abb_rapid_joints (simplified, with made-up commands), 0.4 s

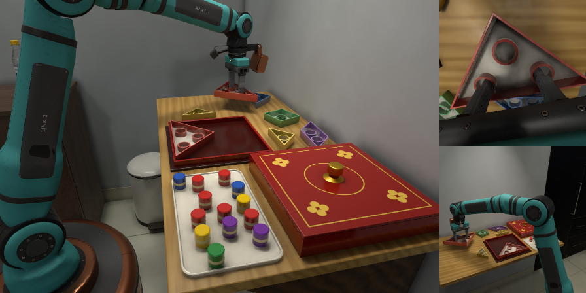R joints -37 16 90 0 74 20, 661 451 67, 0 0 -100, -29 96 0, 69. Camera 499 -579 366, 8 88 -46, 100 -10 0
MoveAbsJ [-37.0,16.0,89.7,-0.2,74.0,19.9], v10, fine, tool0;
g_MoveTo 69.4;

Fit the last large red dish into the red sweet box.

MoveAbsJ [-35.0,10.9,96.3,-0.2,72.5,-1.1], v150, fine, tool0;
g_MoveTo 62.4;
